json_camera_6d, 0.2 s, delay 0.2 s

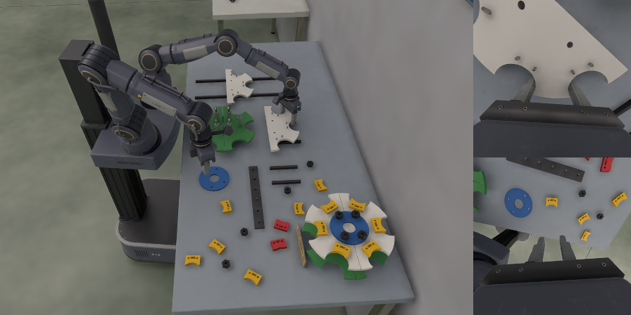R -106 31 1250, 1 67 74, 37 69 -63, 30. L 242 -188 1758, 2 67 74, -54 -62 57, 66. Base. Camera 2036, -1 -67 -74
{"right": {"position": [-0.106, 0.031, 1.250], "rotation": [0.930, -0.279, 0.239, 0.367, 0.687, -0.628], "gripper": 0.030}, "left": {"position": [0.242, -0.188, 1.758], "rotation": [-0.838, 0.418, -0.350, -0.545, -0.616, 0.569], "gripper": 0.066}, "base": [0.000, 0.000, 0.000]}

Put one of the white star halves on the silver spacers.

{"right": {"position": [-0.107, 0.031, 1.250], "rotation": [0.930, -0.279, 0.238, 0.367, 0.686, -0.628], "gripper": 0.030}, "left": {"position": [0.177, -0.232, 1.704], "rotation": [-0.838, 0.414, -0.354, -0.545, -0.615, 0.570], "gripper": 0.054}, "base": [0.000, 0.000, 0.000]}
